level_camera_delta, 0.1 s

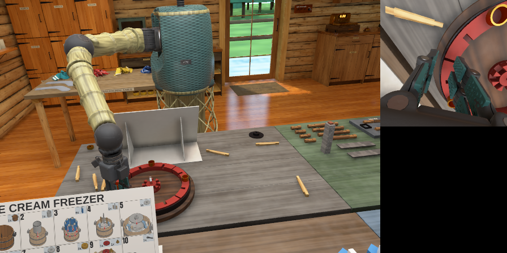R -273 605 741, 0 100 -2, 60 2 80, 30. Base. Camera 696, -2 43 90, 100 5 0

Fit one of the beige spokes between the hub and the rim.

R500496501501500500500 B500500500
